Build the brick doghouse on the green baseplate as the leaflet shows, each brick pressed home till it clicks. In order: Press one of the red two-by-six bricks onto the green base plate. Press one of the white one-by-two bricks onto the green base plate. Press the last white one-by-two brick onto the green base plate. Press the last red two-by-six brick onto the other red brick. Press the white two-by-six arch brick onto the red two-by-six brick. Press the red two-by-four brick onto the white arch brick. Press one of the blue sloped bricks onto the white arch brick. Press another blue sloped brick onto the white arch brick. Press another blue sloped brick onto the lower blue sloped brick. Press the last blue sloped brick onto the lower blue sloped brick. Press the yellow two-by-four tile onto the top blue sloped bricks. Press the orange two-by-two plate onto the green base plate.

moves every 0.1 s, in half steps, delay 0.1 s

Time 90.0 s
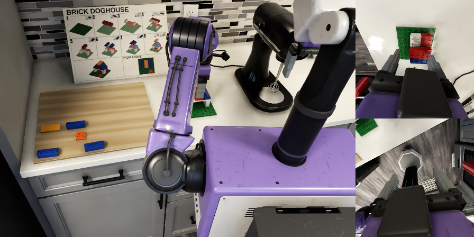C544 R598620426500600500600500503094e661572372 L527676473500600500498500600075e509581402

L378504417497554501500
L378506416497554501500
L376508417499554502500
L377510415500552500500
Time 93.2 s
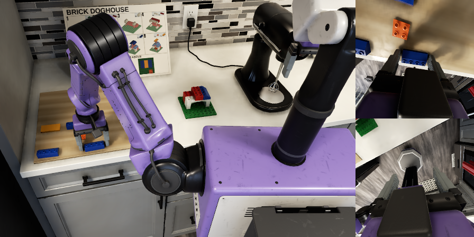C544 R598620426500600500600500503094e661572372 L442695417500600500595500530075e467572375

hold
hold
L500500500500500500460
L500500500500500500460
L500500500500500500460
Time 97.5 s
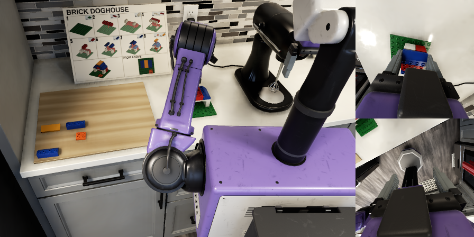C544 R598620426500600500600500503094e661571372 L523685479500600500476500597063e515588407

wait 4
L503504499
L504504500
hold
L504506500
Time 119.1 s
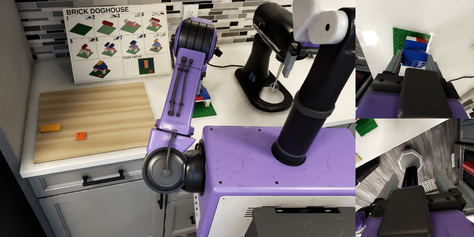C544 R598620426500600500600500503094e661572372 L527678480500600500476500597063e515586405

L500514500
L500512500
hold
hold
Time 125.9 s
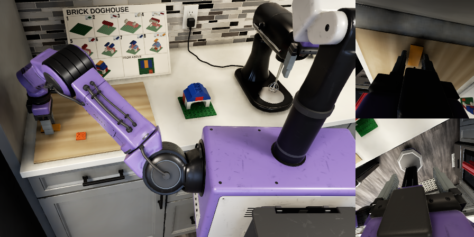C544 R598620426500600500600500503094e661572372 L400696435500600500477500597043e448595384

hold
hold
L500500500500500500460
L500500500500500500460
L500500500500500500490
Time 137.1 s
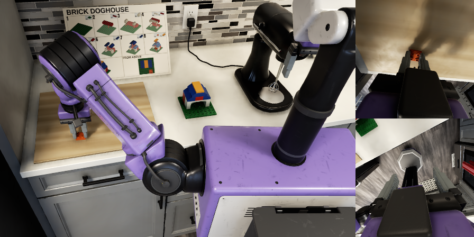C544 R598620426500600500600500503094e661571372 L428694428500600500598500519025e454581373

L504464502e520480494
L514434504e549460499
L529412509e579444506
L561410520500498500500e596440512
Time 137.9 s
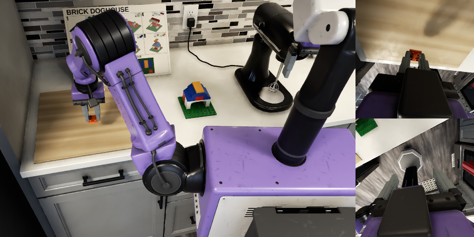C544 R598620426500600500600500503094e661572372 L442676433499600500598500520025e471570374

L636478545
L639484544
L640486546501498498500
L640488546
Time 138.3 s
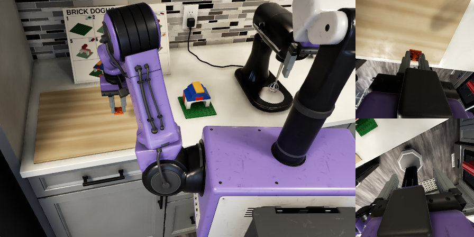C544 R598620426500600500600500503094e661572372 L466672441499600500598501521025e486566377

L640490546
L640490546
L640490546
L640488546501498498500e554508526
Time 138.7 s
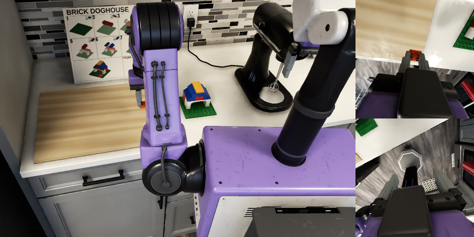C544 R598620426500600500600500503094e661572372 L487671448499600500598501522025e497566381

L640490545e552512527
L640488546
L640490546499498497500
L640490546
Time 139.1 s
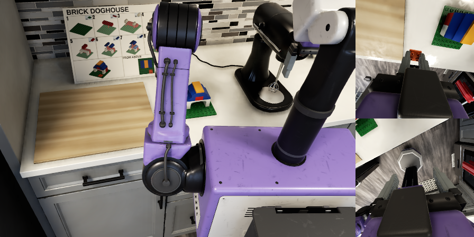C544 R598620426500600500600500503094e661572372 L509669455500600500597500523025e506568385

L641492547
L640498546e555532537
L636504545e534536545
L621516540501498498500e522540548
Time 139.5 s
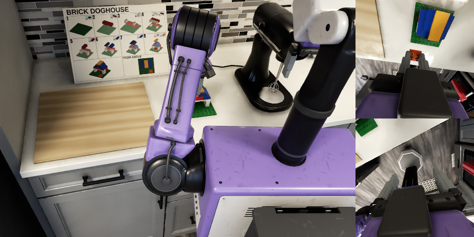C544 R598620426500600500600500503094e661571372 L530668462500600499597500523025e515573391

L599528534e518542546
L565554522e512540545
L534578512e509540542
L514594504e508538539
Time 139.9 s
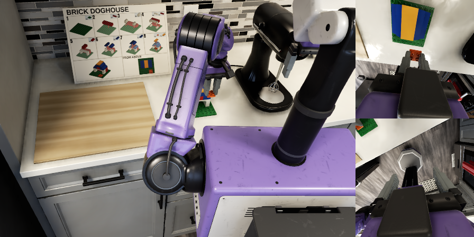C544 R598620426500600500600500503094e661571372 L543675467500600499597500524025e517579398

L504596502e502540538
L500586500502500501500e494536537
L500570500e492532531
L500552500
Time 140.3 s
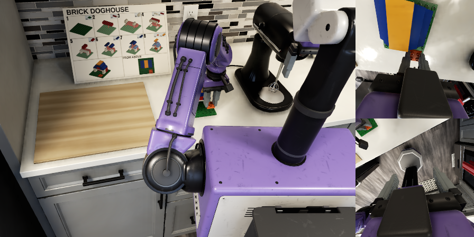C544 R598620426500600500600500503094e661571372 L544689467500600499597500524025e517585404

L500536500
L500522500
L500514500
hold
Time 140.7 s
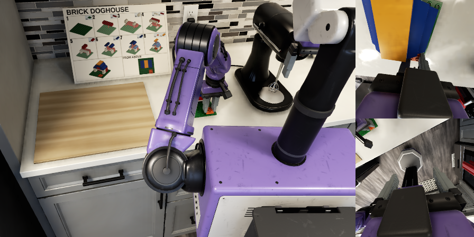C544 R598620426500600500600500503094e661571372 L544694467500600500597500524025e517588406

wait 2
L496504500
L495504502
L493504501
hold
L497510501
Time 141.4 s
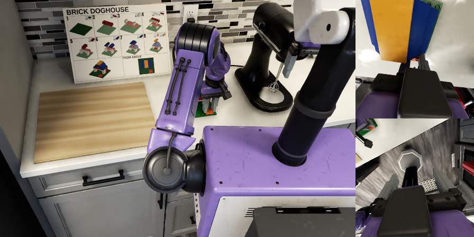C544 R598620426500600500600500503094e661571372 L543694467500600500597500524025e516588406

L500514500
L500520500
L503524499
L503524499
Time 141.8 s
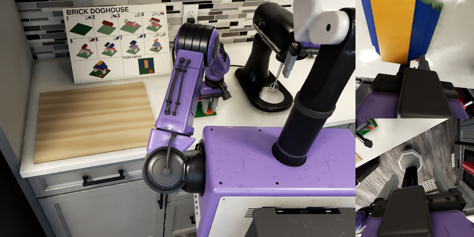C544 R598619426500600500600500503094e661571372 L543694467500600500597500524025e517588406

L501518498
L501512498
L501504498
L501502498
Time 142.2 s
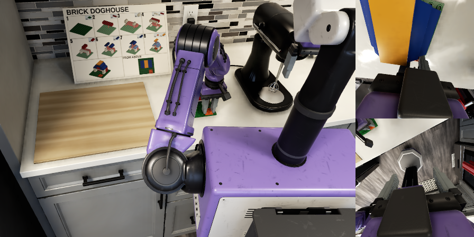C544 R598620426500600500600500503094e661571372 L543695467500600500597500524025e517588407

hold
hold
hold
L501500498500500500540
L500496500500500500540
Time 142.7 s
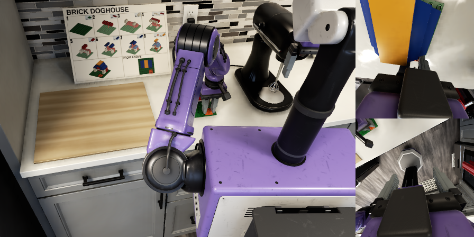C544 R598620426500600500600500503094e661571372 L543695467500600500597500524025e517588406

L500484500498500499540
L500462500498500499534
L500428500
L500396500500500500500
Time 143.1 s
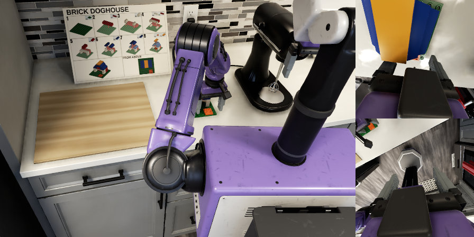C544 R598620426500600500600500503094e661571372 L543693467500600500597500524094e516587406

L496372498
L486364496
L457378488
L423398481
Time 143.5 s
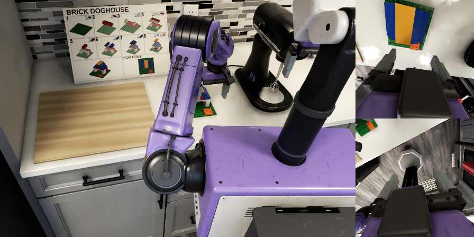C544 R598620426500600500600500503094e661571372 L542673467500600500597500524094e513577397

L389428472
L370448467
L362462463
L362470463
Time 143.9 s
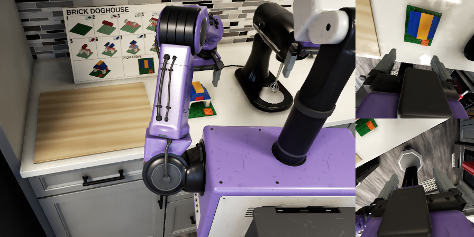C544 R598620426500600500600500503094e661571372 L526661463501600500597499524094e502570389

L376476468
L392480471e437486461
L417486478
L442490483
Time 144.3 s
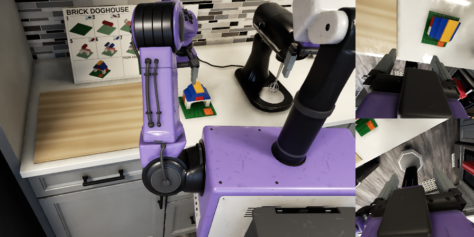C544 R598620426500600500600500503094e661571372 L509657459501600500597499524094e493567384

L465494490
hold
hold
hold
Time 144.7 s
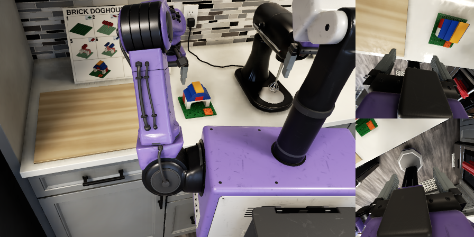C544 R598620426500600500600500503094e661571372 L502656456500600500597500524094e489567381

hold
hold
hold
hold
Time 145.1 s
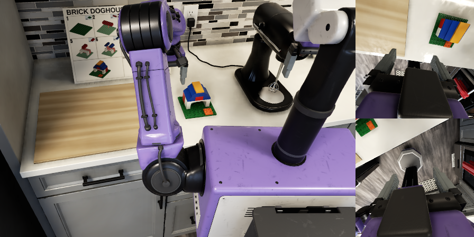C544 R598620426500600500600500503094e661571372 L501656456500600500597500524094e489567381

hold
hold
hold
hold
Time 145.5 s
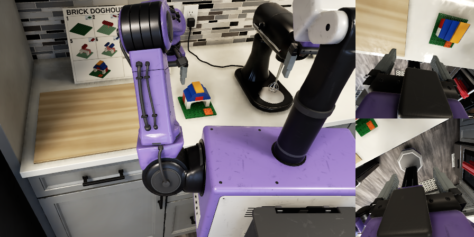C544 R598620426500600500600500503094e661571372 L501656456500600500597500524094e489567381

done
